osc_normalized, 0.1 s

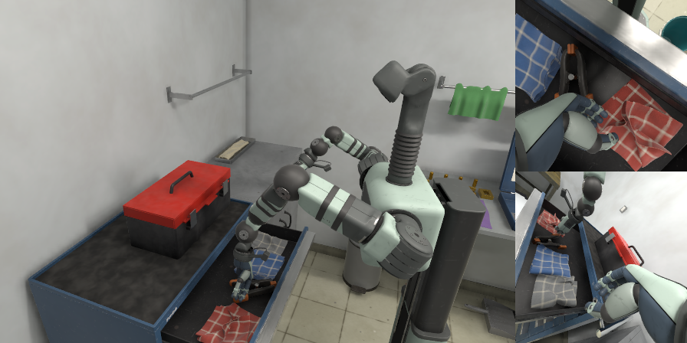R 363 -306 1076, 17 12 -98, 80 56 21, 22, tips 13 22 104, 18 57 105, 3 56 105, -11 57 103. L 478 114 918, 22 78 -58, 16 56 81, 28, tips 13 -19 104, 18 -59 105, 3 -60 105, -11 -60 102. Base. Camera 302 894 1734, 14 -89 -44, -99 -16 2

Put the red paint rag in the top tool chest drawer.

[0.000, 0.000, 0.000, 0.000, 0.000, 0.000, 0.46, 0.000, 0.000, 0.000, 0.000, 0.000, 0.000, 0.000, 0.000, 0.000, 0.000, 0.000, 0.000, 0.000, 0.000, 0.000, 0.000, 0.000, 0.000, 0.29, 0.000, 0.000, 0.000, 0.000, 0.000, 0.000, 0.000, 0.000, 0.000, 0.000, 0.000, 0.000, 0.000, 0.000, 0.000]
